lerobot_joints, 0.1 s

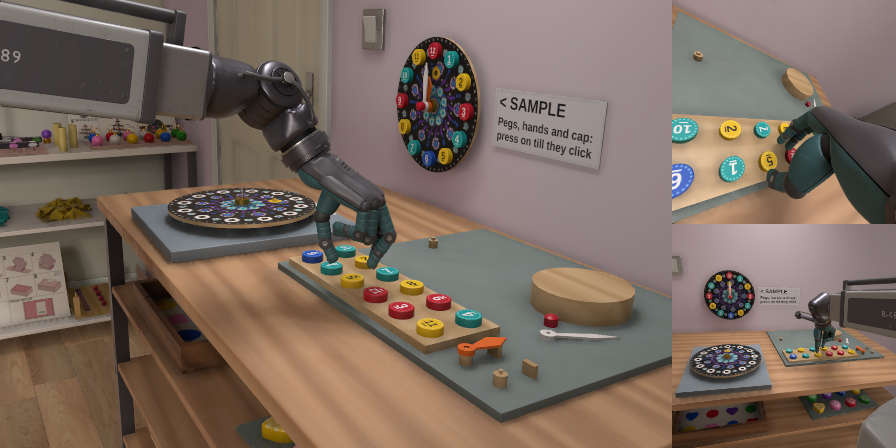R joints -2 80 42 -32 -58 60, 649 -47 64, -1 0 -100, 70 -72 -1, 38, tips 15 21 122, 24 74 123, 6 74 123, -9 31 79, -19 32 71. Torso joints 705. Base. Camera 137 -738 350, 55 79 -27, 82 -57 2
{"j1.pos": -2.4, "j2.pos": 80.1, "j3.pos": 42.3, "j4.pos": -31.6, "j5.pos": -58.4, "j6.pos": 59.6, "grip.pos": 41, "thumb_x.pos": 15.0, "thumb_y.pos": 20.8, "thumb_z.pos": 122.3, "index_x.pos": 23.5, "index_y.pos": 73.9, "index_z.pos": 122.9, "middle_x.pos": 6.1, "middle_y.pos": 74.4, "middle_z.pos": 122.9, "ring_x.pos": -8.7, "ring_y.pos": 31.4, "ring_z.pos": 78.6, "little_x.pos": -18.6, "little_y.pos": 31.9, "little_z.pos": 70.8, "t1.pos": 704.9, "forward.pos": 0.0, "left.pos": 0.0, "turn_left.pos": 0.0}

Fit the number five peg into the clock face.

{"j1.pos": -2.3, "j2.pos": 80.0, "j3.pos": 42.1, "j4.pos": -31.4, "j5.pos": -58.0, "j6.pos": 59.1, "grip.pos": 41, "thumb_x.pos": 14.8, "thumb_y.pos": 20.8, "thumb_z.pos": 122.4, "index_x.pos": 23.5, "index_y.pos": 74.0, "index_z.pos": 123.0, "middle_x.pos": 6.9, "middle_y.pos": 74.6, "middle_z.pos": 122.9, "ring_x.pos": -8.7, "ring_y.pos": 31.2, "ring_z.pos": 78.3, "little_x.pos": -18.3, "little_y.pos": 32.1, "little_z.pos": 71.1, "t1.pos": 704.9, "forward.pos": 0.2, "left.pos": -0.1, "turn_left.pos": 0.0}
